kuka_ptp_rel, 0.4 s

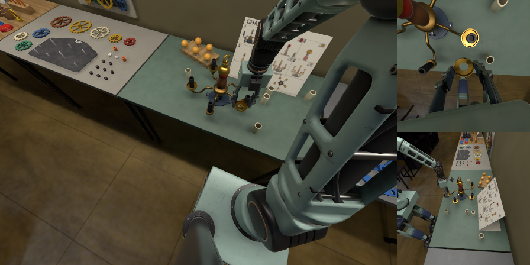R joints -37 17 -17 118 6 45 -3, 407 152 176, 0 -1 -100, 34 -94 1, 56. Torso joints 368. Base. Camera -24 161 683, 40 18 -90, 42 -91 0

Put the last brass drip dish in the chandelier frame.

PTP_REL {A1 -7.65, A2 2.60, A3 2.66, A4 -9.53, A5 -0.44, A6 6.89, A7 0.18}
GRIP(50.7)
